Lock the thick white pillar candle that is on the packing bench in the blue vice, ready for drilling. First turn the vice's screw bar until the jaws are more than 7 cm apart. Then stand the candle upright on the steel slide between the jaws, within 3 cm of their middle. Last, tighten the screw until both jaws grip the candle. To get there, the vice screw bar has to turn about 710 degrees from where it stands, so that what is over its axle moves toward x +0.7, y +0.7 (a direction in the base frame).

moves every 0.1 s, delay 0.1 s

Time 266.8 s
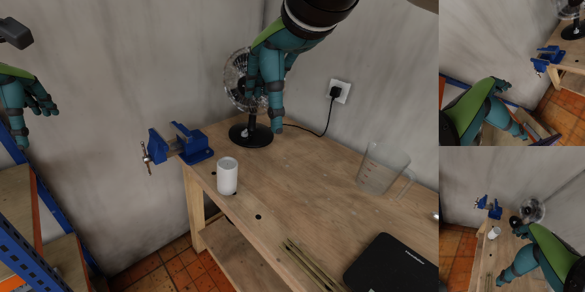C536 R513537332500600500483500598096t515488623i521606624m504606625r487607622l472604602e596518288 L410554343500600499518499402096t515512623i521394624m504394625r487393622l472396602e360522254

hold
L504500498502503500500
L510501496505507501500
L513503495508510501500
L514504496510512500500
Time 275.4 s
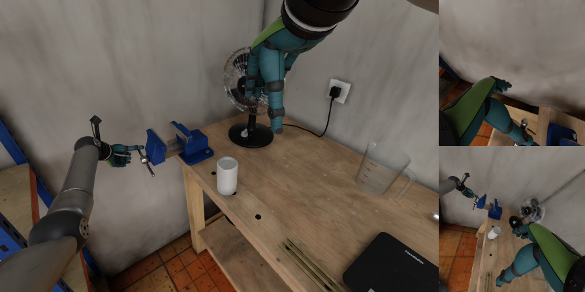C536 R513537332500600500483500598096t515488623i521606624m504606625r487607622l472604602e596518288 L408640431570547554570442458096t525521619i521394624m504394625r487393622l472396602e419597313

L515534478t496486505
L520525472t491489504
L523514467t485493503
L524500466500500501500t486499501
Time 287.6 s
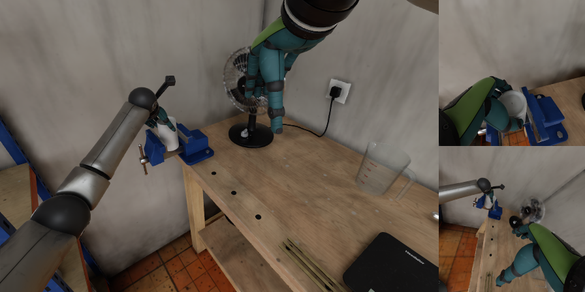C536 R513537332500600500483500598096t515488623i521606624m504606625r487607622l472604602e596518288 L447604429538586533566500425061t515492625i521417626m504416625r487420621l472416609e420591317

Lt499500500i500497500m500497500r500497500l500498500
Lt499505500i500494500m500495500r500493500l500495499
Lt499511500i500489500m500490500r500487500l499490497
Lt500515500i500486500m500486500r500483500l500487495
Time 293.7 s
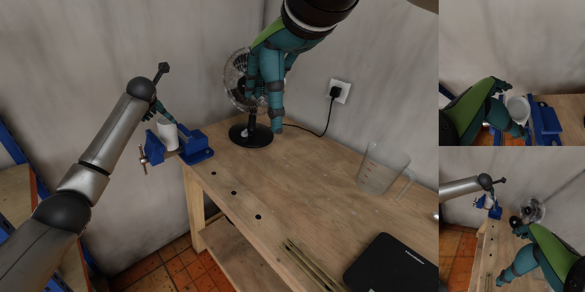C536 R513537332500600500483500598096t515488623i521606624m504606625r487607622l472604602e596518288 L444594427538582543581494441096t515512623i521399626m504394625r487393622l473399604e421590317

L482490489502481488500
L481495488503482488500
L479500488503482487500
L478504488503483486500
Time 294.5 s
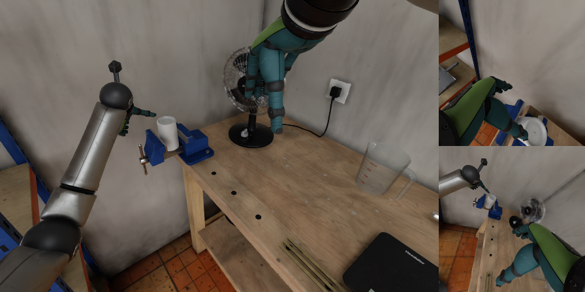C536 R513537332500600500483500598096t515488623i521606624m504606625r487607622l472604602e596518288 L425593417536560571591459489096t515512623i521399626m504394625r487393622l473399604e416600310

L473523488504485483500e492521481
L473528488503486483500e492521480
L473533489503487482500
L474538490503488481500
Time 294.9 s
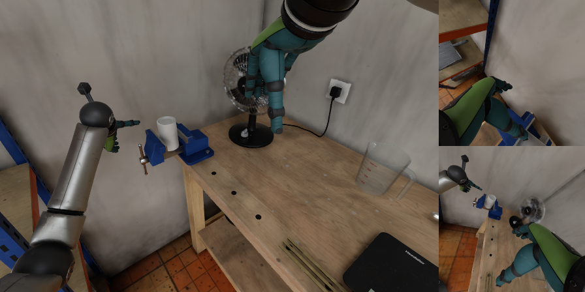C536 R513537332500600500483500598096t515488623i521606624m504606625r487607622l472604602e596518288 L413604412534547582577437504096t515512623i521399626m504394625r487393622l473399604e413609303

L477545494502491481500
L481550498500494481500
L490548503499497483500
L498542506499500486500e502503497
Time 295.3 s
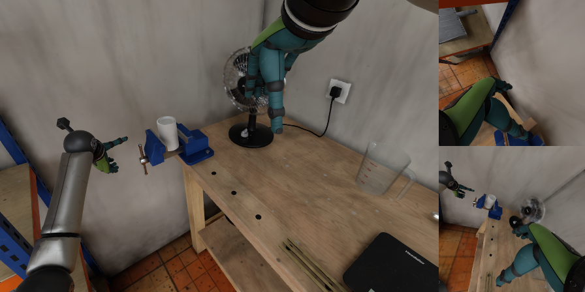C536 R513537332500600500483500598096t515488623i521606624m504606625r487607622l472604602e596518288 L404623411535535587555417511096t515512623i521399626m504394625r487393622l473399604e413618294

L502533507498502491500
L503521507498503494500
L504510505
hold
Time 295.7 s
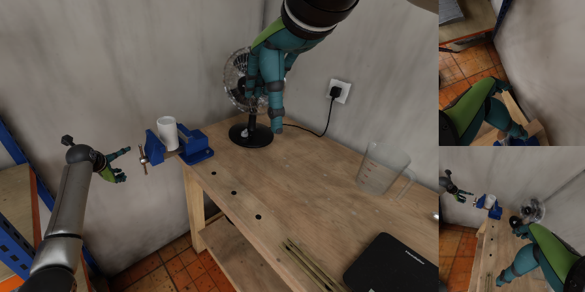C536 R513537332500600500483500598096t515488623i521606624m504606625r487607622l472604602e596518288 L405635414542532585543411512096t515512623i521399626m504394625r487393622l473399604e415618295

hold
hold
hold
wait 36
L508498502
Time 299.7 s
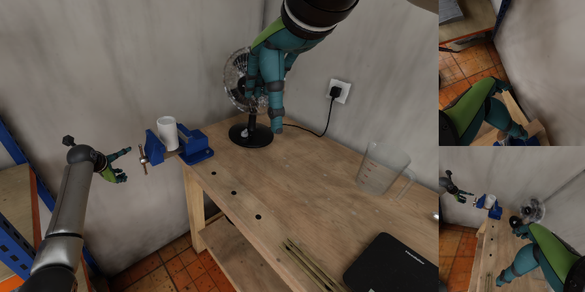C536 R513537332500600500483500598096t515488623i521606624m504606625r487607622l472604602e596518288 L405636414542532585544411512096t515512623i521399626m504394625r487393622l473399604e415618295

L516495504
L521493505
L522493503
L520494497
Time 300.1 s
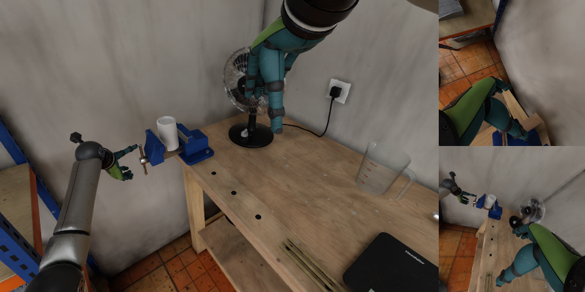C536 R513537332500600500483500598096t515488623i521606624m504606625r487607622l472604602e596518288 L412633415542532585544411512096t515512623i521399626m504394625r487393622l473399604e418618296

L517495491
L516498483
L518502477
L520512474501500500500t496501500
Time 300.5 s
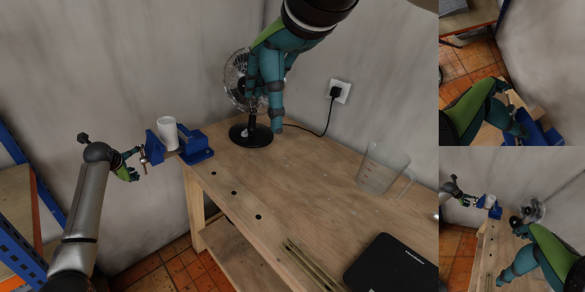C536 R513537332500600500483500598096t515488623i521606624m504606625r487607622l472604602e596518287 L420632410542532585544411512096t521511623i521399626m504394625r487393622l473399604e421621293

L520521474t492501500
L516531479t490501500e504518474
L510538487t488499500
L503542497t487497501
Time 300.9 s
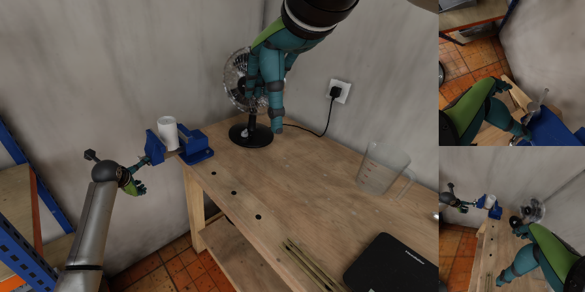C536 R513537332500600500483500598096t515488623i521606624m504606625r487607622l472604602e596518288 L427641401542531585543411511096t522517622i521399626m504394625r487393622l473399604e424629283

L497542506t487493502
L490538516t488490503
L483530524t492488504
L479517529499500501500t497486505
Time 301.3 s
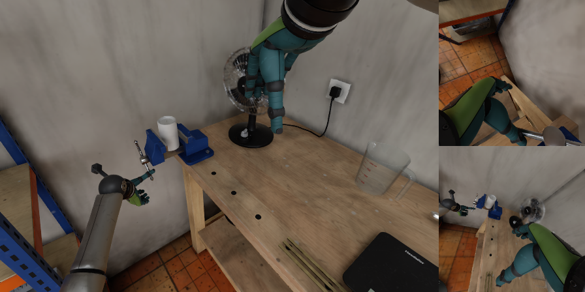C536 R513537332500600500483500598096t515488623i521606624m504606625r487607622l472604602e596518288 L424656406543530585543410510096t508520619i521399626m504394625r487393622l473399604e425630282

L477505532t502486505
L477491531t506489505
L479480528t509490505
L484469522t511494504
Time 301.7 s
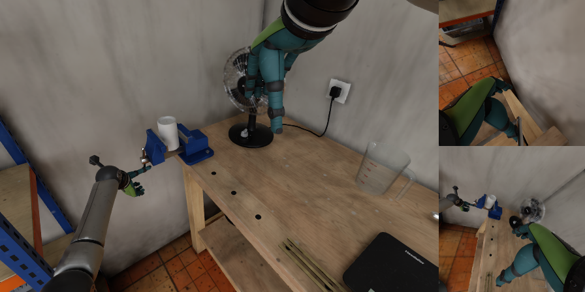C536 R513537332500600500483500598096t515488623i521606624m504606625r487607622l472604602e596518288 L416656418543531585544411511096t502507623i521399626m504394625r487393622l473399604e423621295

L489461514t513498502
L497457504t514505501e493492506
L504457495t515512499
L512462485t513518497
